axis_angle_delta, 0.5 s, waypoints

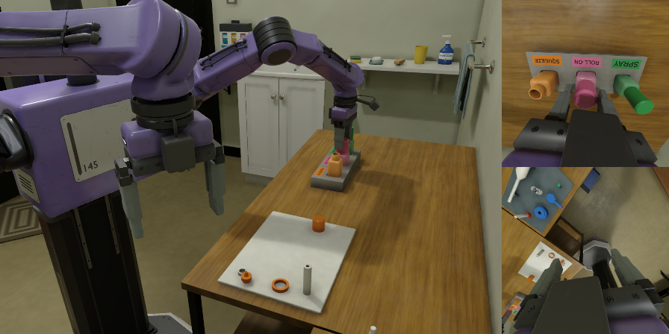R 556 -149 329, 0 0 -100, -36 -93 0, 94. L 327 672 107, 0 0 -100, -15 99 0, 49. Base. Camera 921 -404 595, -62 66 -43, 74 67 -3

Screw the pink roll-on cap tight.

right position: 0.0 0.0 0.0
left position: 0.0 0.0 0.0; rotation: 0.00 0.00 -1.00 54.1; gripper: 3.5
base: 0.0 0.0 0.0
